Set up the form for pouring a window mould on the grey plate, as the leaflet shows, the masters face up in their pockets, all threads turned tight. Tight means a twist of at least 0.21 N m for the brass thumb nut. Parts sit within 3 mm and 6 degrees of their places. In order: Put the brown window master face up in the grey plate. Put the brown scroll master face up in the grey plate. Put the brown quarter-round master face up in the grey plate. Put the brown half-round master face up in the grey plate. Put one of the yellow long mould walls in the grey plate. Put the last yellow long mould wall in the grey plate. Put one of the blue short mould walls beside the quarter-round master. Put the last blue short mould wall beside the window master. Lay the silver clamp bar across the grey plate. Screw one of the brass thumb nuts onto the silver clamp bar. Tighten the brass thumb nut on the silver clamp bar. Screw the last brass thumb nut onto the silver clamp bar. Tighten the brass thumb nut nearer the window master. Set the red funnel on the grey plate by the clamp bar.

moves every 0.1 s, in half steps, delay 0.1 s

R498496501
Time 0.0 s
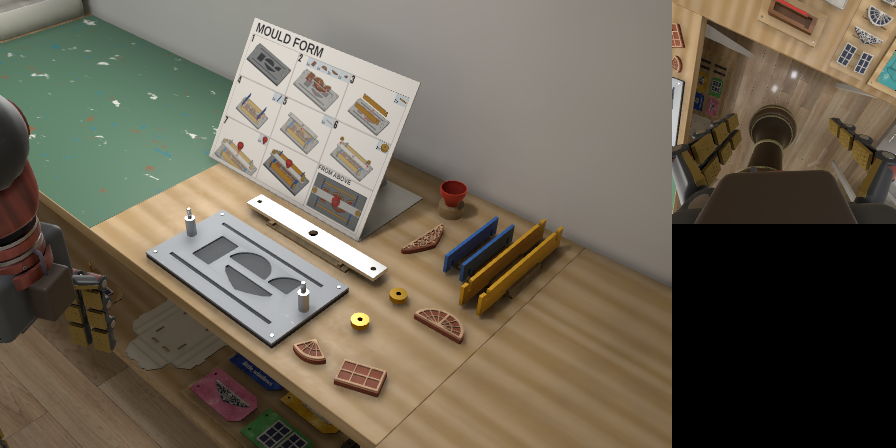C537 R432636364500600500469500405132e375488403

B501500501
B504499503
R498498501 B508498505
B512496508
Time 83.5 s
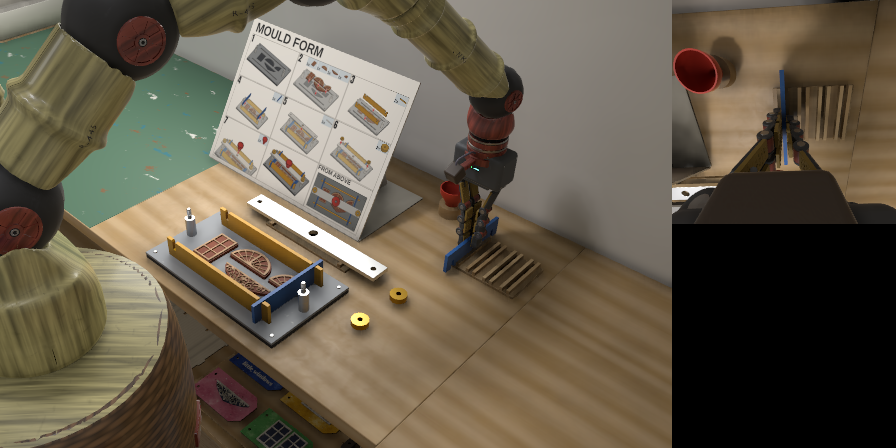C537 R559696505500600500572500431005e489563458

hold
R499486498
R497476499
R495472498
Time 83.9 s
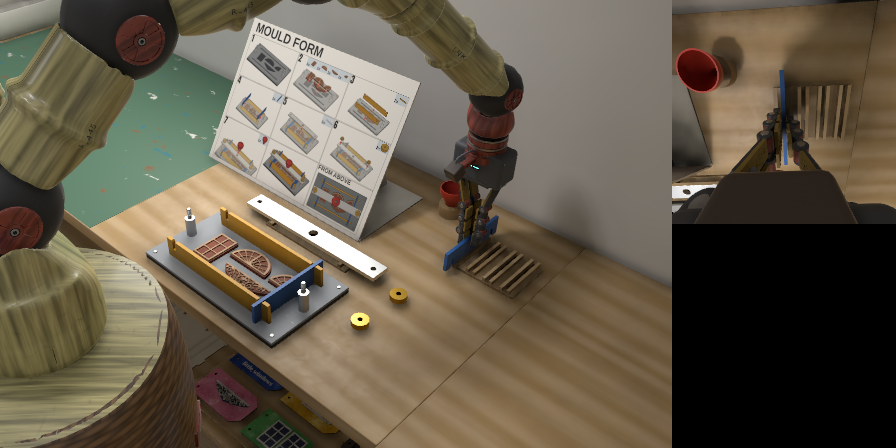C537 R559695505500600500573500431005e489562458

R487474495
R466464489
R441452485
R414442480
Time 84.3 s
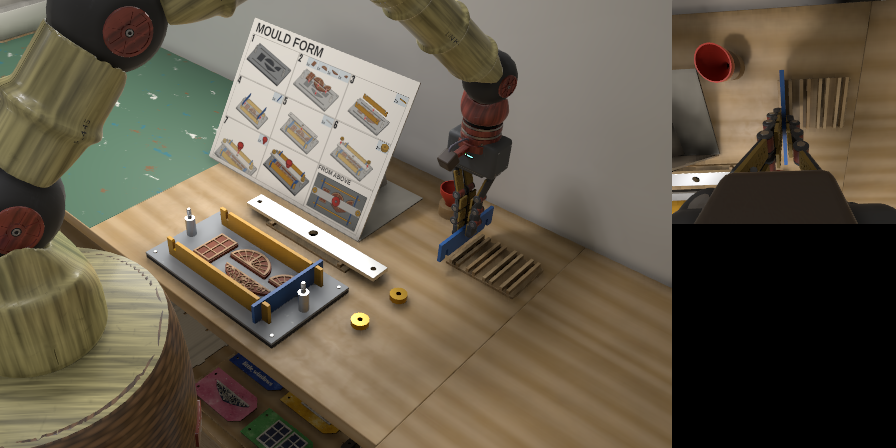C537 R554688503501600500572500431005e486557456

R397442477
R388448476
R384458478
R382474483
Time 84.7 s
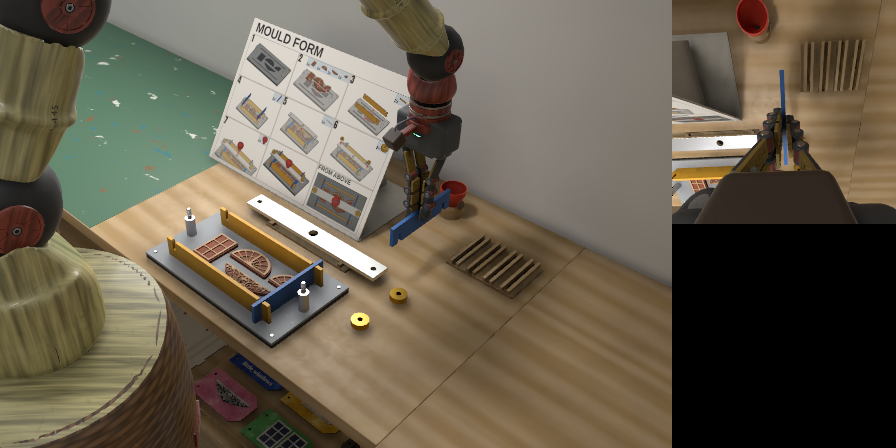C537 R532677499502600501573499431005e471539452

R380486489
R376492493499498503500
R374496494
R375498500
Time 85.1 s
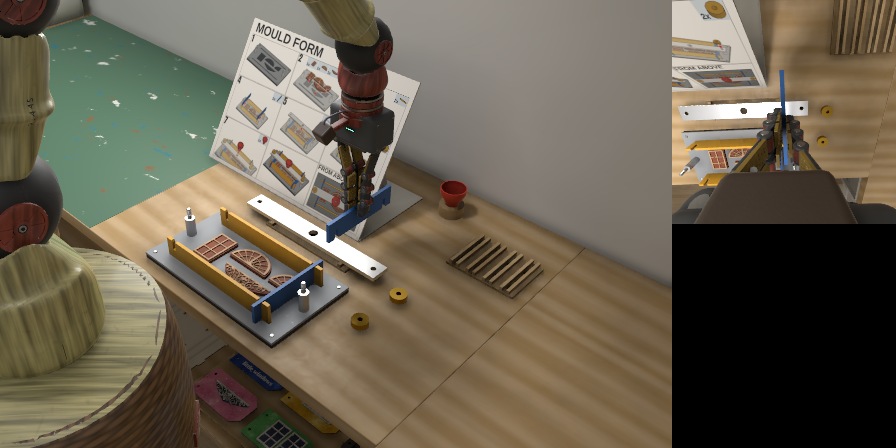C537 R506675498501600500573499432005e456529448

R375498506
R375498511
R374500514
R378506521
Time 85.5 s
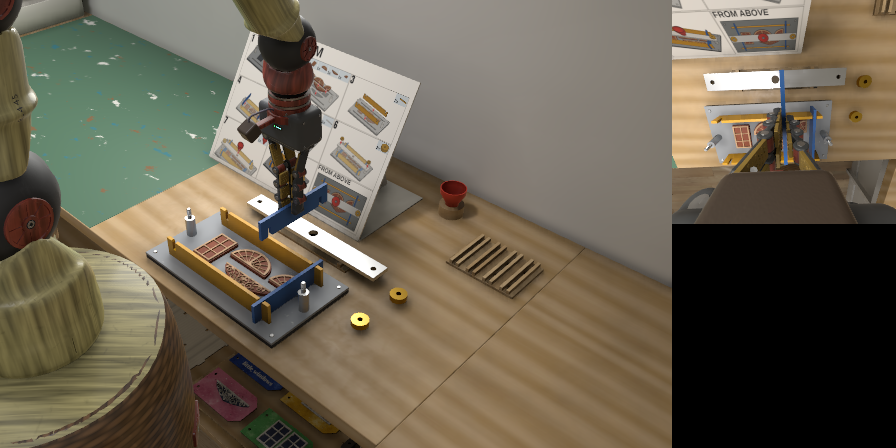C537 R479675499501600500573499432005e442524447

R379512524
R381518528
R388520529
R408524525
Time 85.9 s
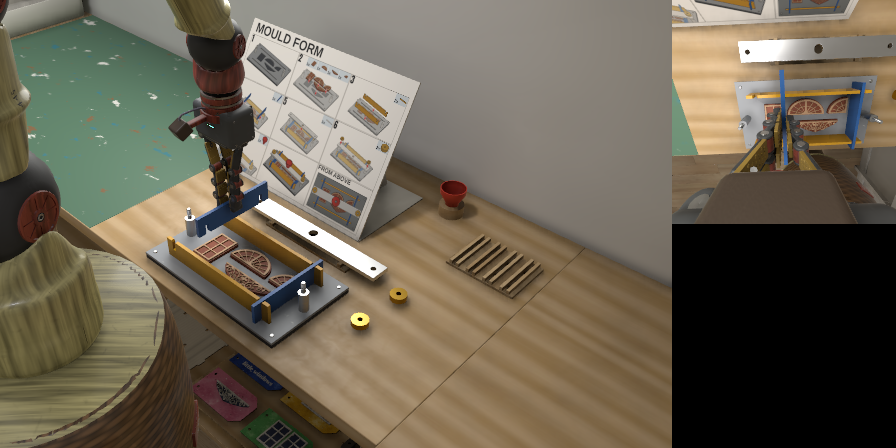C537 R453679505501600500573499432005e430523451

R431524518
R463518510
R486512504
R497506499
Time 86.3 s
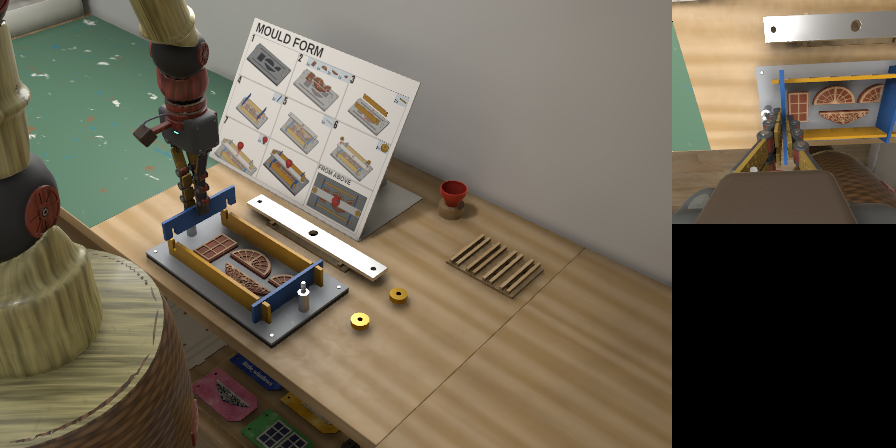C537 R441684509500600500573500432005e425525456

hold
hold
hold
R497502499
R499508498
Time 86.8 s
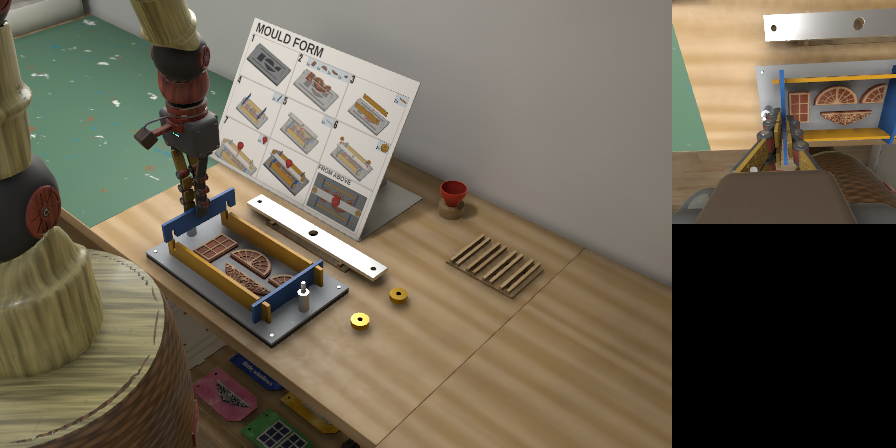C537 R441684509500600500573500432005e425526457

R499514498
R499516498
R499520498
R499520498
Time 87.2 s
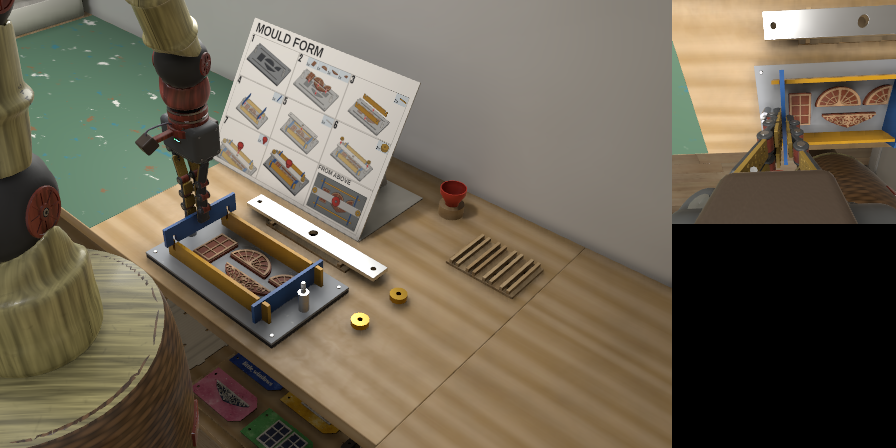C537 R441688509500600500573500432005e426528459

R497520499
R497518499
R498516496
R498512496
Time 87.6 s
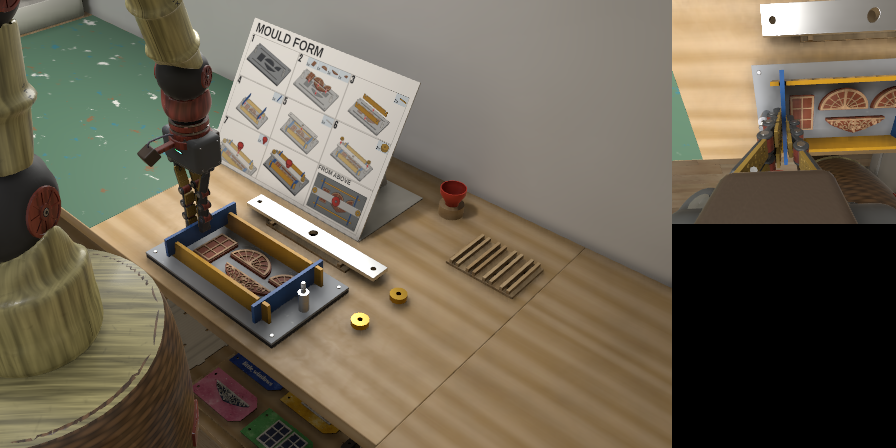C537 R441693509500600500573500432005e427531463

R498506496
hold
hold
hold
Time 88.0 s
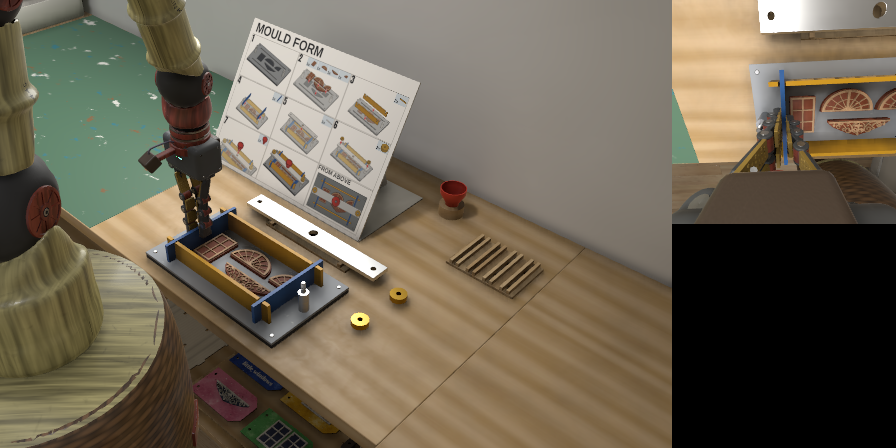C537 R441695509500600500573500432005e427532464

R499498498500498500510
R499498498500498500507
hold
hold
hold
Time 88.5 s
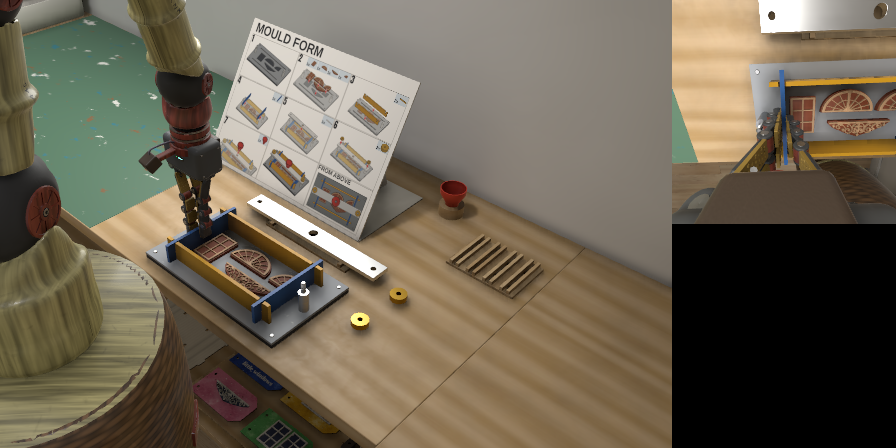C537 R441695509500600500574500432005e427533464

hold
hold
hold
R497486499
